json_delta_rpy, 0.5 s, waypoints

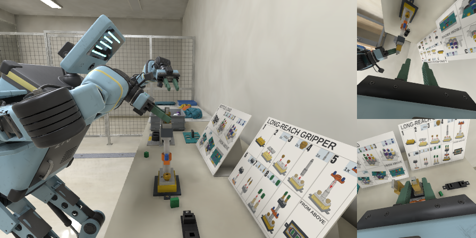R 539 -98 273, 80 11 -59, 14 -99 1, 29. L 532 165 368, 36 -74 -57, 90 44 0, 31. Base. Camera 632 -780 407, -8 98 -20, 100 8 1

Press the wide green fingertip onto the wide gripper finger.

{"right": {"position": {"x": -39.2, "y": -4.8, "z": 28.5}}, "left": {"position": {"x": -0.1, "y": 0.1, "z": 0.0}}}
